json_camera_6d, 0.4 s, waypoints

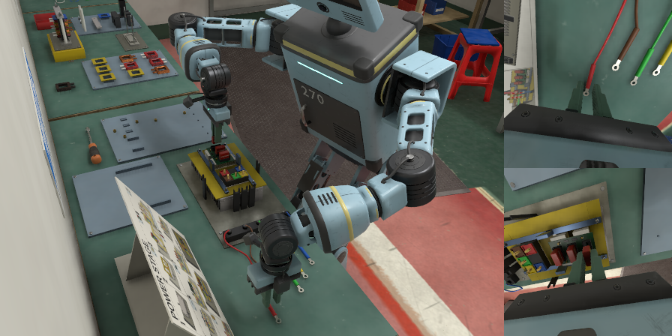R -112 -99 1416, -4 79 61, -43 -57 71, 12. L 45 305 1037, -4 80 60, 89 -25 38, 17. Base. Camera 911, 3 -79 -61
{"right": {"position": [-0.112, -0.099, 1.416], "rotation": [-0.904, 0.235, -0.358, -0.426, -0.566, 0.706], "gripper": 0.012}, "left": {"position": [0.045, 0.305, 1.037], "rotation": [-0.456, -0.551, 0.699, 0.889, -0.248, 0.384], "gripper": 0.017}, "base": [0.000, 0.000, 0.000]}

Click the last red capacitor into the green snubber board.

{"right": {"position": [-0.113, -0.096, 1.419], "rotation": [-0.904, 0.234, -0.358, -0.426, -0.564, 0.707], "gripper": 0.000}, "left": {"position": [0.046, 0.309, 1.039], "rotation": [-0.453, -0.551, 0.701, 0.891, -0.246, 0.383], "gripper": 0.017}, "base": [0.000, 0.000, 0.000]}
